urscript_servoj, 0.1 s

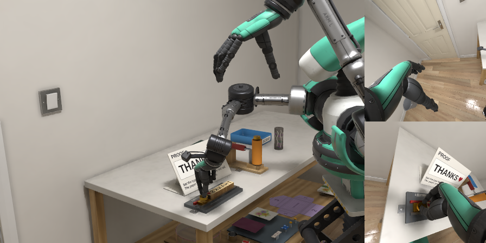R joints 100 19 -104 97 71 -108 145, 479 -73 52, 0 -1 -100, 37 -93 0, 1, tips 16 36 124, 16 60 125, 6 44 74, -10 40 66, -22 39 60. L joints 145 66 -75 91 95 -115 26, 378 357 510, 1 0 -100, -100 0 -1, 96, tips 15 12 123, 21 -106 124, 4 -106 125, -13 -107 122, -28 -104 102. Torso joints 245. Base. Camera 479 1275 652, 4 -97 -25, -100 -3 -4
servoj([1.7468, 0.3264, -1.8156, 1.6950, 1.2321, -1.8824, 2.5334]) # right
rq_move(254) # right
set_thumb([0.016, 0.036, 0.124]) # right
set_index([0.016, 0.060, 0.125]) # right
set_middle([0.006, 0.044, 0.074]) # right
set_ring([-0.010, 0.040, 0.066]) # right
set_little([-0.022, 0.039, 0.060]) # right
servoj([2.5267, 1.1578, -1.3007, 1.5921, 1.6586, -2.0031, 0.4608]) # left
rq_move(0) # left
set_thumb([0.015, 0.012, 0.123]) # left
set_index([0.021, -0.106, 0.124]) # left
set_middle([0.004, -0.106, 0.125]) # left
set_ring([-0.013, -0.107, 0.122]) # left
set_little([-0.028, -0.104, 0.102]) # left
set_torso([0.245])
set_base([0.000, 0.000, 0.0000])

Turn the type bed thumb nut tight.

servoj([1.7743, 0.3622, -1.8351, 1.7757, 1.1755, -1.8344, 2.4380]) # right
rq_move(255) # right
set_thumb([0.016, 0.045, 0.121]) # right
set_index([0.017, 0.049, 0.122]) # right
set_middle([0.006, 0.044, 0.071]) # right
set_ring([-0.010, 0.040, 0.063]) # right
set_little([-0.021, 0.039, 0.057]) # right
servoj([2.5285, 1.1580, -1.2994, 1.5941, 1.6604, -2.0050, 0.4633]) # left
